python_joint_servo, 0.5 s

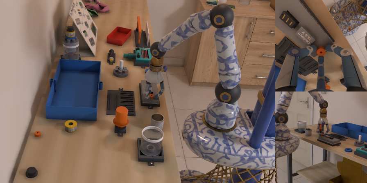R joints 27 12 1 127 0 41 -136, 372 -152 58, 0 0 -100, -34 94 0, 30, tips 0 -23 146, 20 11 146, -20 11 147. Torso joints 445. Base. Camera 574 1213 994, -8 -83 -56, -100 3 9
arm.servo_j([0.464, 0.207, 0.010, 2.212, -0.003, 0.720, -2.370])
arm.gripper.move(0.030)
arm.move_thumb(0.000, -0.023, 0.146)
arm.move_index(0.020, 0.011, 0.146)
arm.move_middle(-0.020, 0.011, 0.147)
torso.move(0.445)
base.move(0.000, 0.000, 0.000)

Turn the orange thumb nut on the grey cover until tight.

arm.servo_j([0.473, 0.207, 0.017, 2.213, 0.000, 0.719, -2.422])
arm.gripper.move(0.024)
arm.move_thumb(0.000, -0.019, 0.146)
arm.move_index(0.016, 0.009, 0.146)
arm.move_middle(-0.015, 0.008, 0.147)
